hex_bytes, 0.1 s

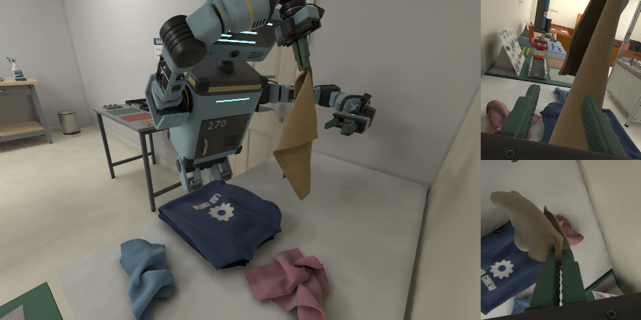R 172 22 655, 27 91 -33, 55 -42 -72, 5. L 319 204 705, -75 4 -66, -66 0 75, 46. Base. Camera 1353, 2 43 90, 100 -4 0

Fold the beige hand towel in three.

800800800800800800FFF86A823829800800800940800800800
